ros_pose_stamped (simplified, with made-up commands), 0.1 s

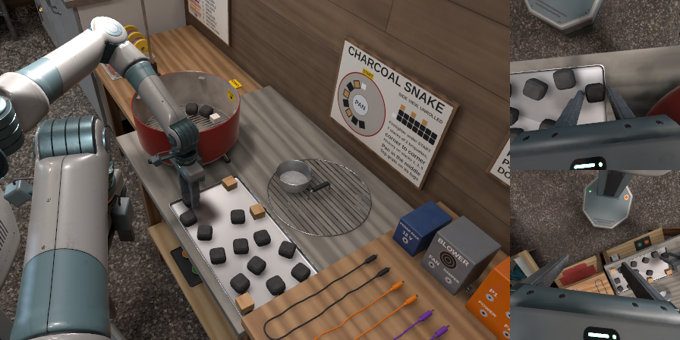R 380 -81 442, 0 0 -100, 0 100 0, 128. L 410 447 29, 0 0 -100, -58 81 0, 57. Base. Camera 578 -454 1034, 3 72 -70, 100 -1 3
right_pose: {position: {x: 0.3801, y: -0.0806, z: 0.4416}, orientation: {x: 0.000, y: 1.000, z: -0.001, w: 0.000}}
right_gripper: {position: 0.1280}
left_pose: {position: {x: 0.4104, y: 0.4466, z: 0.0291}, orientation: {x: 0.305, y: -0.952, z: 0.000, w: 0.001}}
left_gripper: {position: 0.0574}
base: {forward: 0.0000, left: 0.0000, turn_left: 0.000}

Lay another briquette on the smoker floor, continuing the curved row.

right_pose: {position: {x: 0.3803, y: -0.0804, z: 0.4416}, orientation: {x: 0.000, y: 1.000, z: -0.001, w: 0.000}}
left_pose: {position: {x: 0.4108, y: 0.4473, z: 0.0293}, orientation: {x: 0.305, y: -0.952, z: 0.000, w: 0.000}}
left_gripper: {position: 0.0344}
base: {forward: -0.0001, left: 0.0000, turn_left: 0.000}
